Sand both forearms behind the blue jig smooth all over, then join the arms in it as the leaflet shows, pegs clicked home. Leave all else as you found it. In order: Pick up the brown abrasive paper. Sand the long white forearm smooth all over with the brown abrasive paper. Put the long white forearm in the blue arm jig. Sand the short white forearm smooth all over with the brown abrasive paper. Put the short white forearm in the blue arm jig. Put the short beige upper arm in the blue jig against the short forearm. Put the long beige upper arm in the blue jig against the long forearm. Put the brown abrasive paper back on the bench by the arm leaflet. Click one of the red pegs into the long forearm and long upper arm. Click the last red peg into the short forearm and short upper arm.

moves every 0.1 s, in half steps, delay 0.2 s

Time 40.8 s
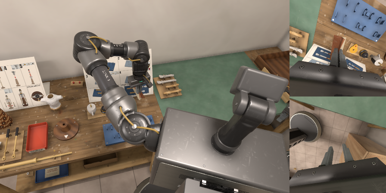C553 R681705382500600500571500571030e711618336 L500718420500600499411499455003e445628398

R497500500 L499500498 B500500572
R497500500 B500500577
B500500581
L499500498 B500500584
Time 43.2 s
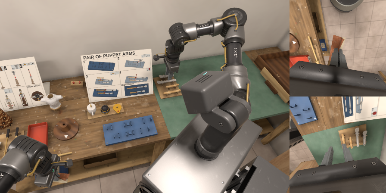C553 R547705442500600500475500597030e605618443 L422718305500600500493500400003e412628250

hold
R508508512498500504500 L500492516502490496500
R519522528498500510500 L500484537503478492500
R539542554496500520500 L501470571507460486500
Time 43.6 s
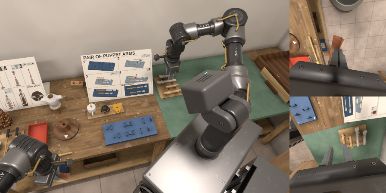C553 R547705442500600500475500597030e606619443 L422718306500600499494500400003e412628251

R552556574492500528500 L503458598507446481500
R561564588491500532500 L505448615507436475500
R563568591492498533500e605592477 L505448618508432472500
R565568589492498533500 L501448616506432471500
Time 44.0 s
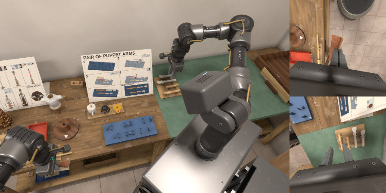C553 R554714453486599496475501597030e624631442 L422712320510599505523503403003e412626260

R565566589493500535500 L498448616502432469500
R563564591493500535500 L501446619501434467500
R561566588494500532500 L502448621498434464500
R543568564496500522500 L502446621495436464500
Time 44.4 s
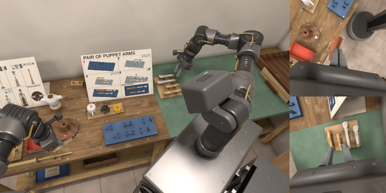C553 R567727470464593490474501597030e637644438 L422701343525595516564496423003e413626273

R522566534498500513500 L501448619493436461500
R504542510 L499448615491440463500e535490594
R500516500501500502500 L498450608491444463500e541486592
L500458585493456471500e537488576
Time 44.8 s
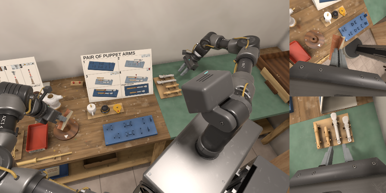C553 R575740481452587486474501596030e634649440 L423691367539588527587474457003e418626292

L500472558496470480500
L498486528499484490500
hold
L497500500
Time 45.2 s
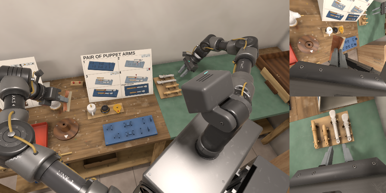C553 R575741481452587487474500597030e634649439 L423684382547582534588456483003e424625304

L499500498500500500500
R500500500
hold
hold
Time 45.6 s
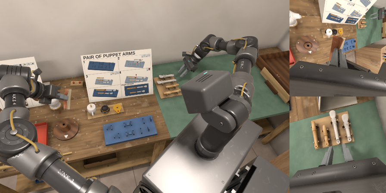C553 R574740481452587487474500597030e634649439 L422684383547581535588456484003e424625304

hold
R499498498
R497498500 L499500496
R497498500
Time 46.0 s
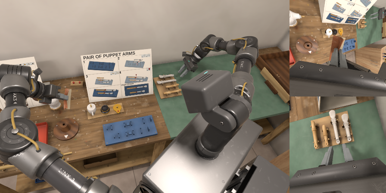C553 R574741481452587487474500597030e634649440 L422684383547581535588456484003e424625304

hold
hold
R486522496
R472544492
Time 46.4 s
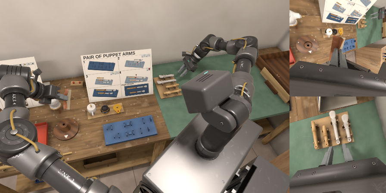C553 R574740481452587487474500596030e634649440 L422684382547581535588456484003e424625303

R465558491500502500500
R469554492
R478540493
R485526495
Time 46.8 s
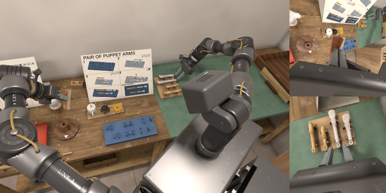C553 R569749480452587487474500597030e629653442 L422684383547581535588456484003e424625303

R493512498
hold
hold
hold
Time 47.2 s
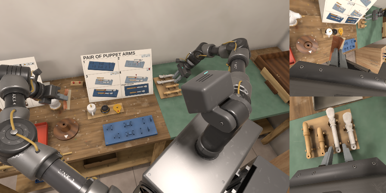C553 R566754479452587487475500597030e627654442 L422684382547581535588456484003e424625303

R500498500500500500470
hold
hold
hold
hold
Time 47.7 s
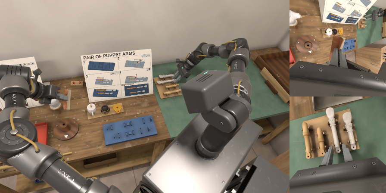C553 R566753479452587487475500597015e627654442 L422684382547581535588456484003e424625303

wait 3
R506498500
R513496502
R521496506
R524498506
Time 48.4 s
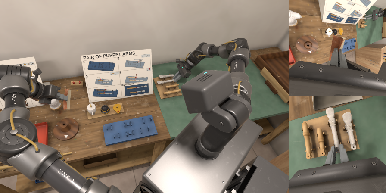C553 R567753480452587487475500597014e627654442 L422684382547581535588456484003e424625303

R517502504
hold
hold
R499500498
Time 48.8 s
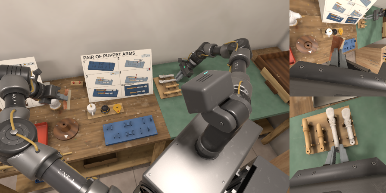C553 R570753481452587487475500597014e628654442 L422684382547581535588456484003e424625303

hold
hold
hold
hold
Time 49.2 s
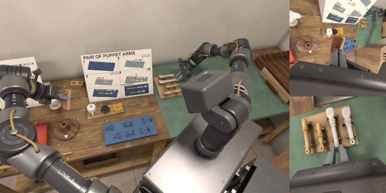C553 R570753480452587487475500597014e628654442 L422684382547581535588456484003e424625303

R500500500500500500510
R500500500500500500509
hold
hold
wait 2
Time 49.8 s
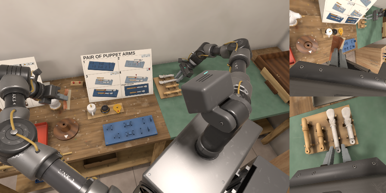C553 R570753480452587487475500597023e628654442 L422684382547581535588456484003e424625303

hold
R499502498
R496504498502500499500
R492508497502500496500
R487510498
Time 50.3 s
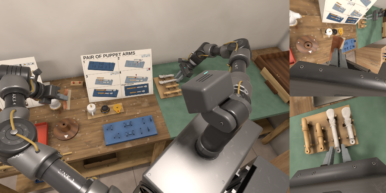C553 R570754480452587487475500597023e628655442 L422684382547581535588456484003e424625303

R489508496500500497500
R492506497500500497500
hold
hold
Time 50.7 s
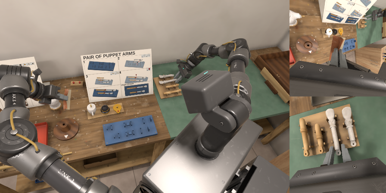C553 R568755480454588488475500597023e626655443 L422684383547581535588456484003e424625303

R500500500
hold
hold
R500500500500500500477
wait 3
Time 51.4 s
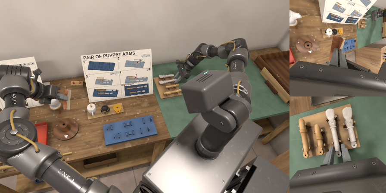C553 R568756480454588488475500597015e626655443 L422684382547581535588456484003e424625303

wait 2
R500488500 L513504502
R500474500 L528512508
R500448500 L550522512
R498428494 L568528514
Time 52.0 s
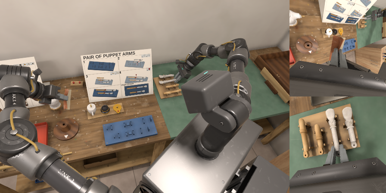C553 R568755480454588488475500597014e627654442 L424684383547581535588456484003e423626302

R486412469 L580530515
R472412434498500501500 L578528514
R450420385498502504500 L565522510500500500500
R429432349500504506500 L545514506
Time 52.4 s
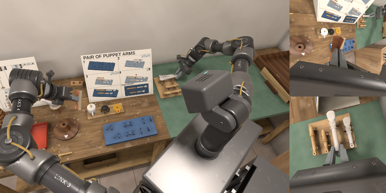C553 R566741476454588488475500597015e635648439 L437690386547581535588456484003e421633301

R413442334501504507500 L520506501
R400446340499504508500 L506502500
R375452360498504510500e444482530
R353458381498504510500
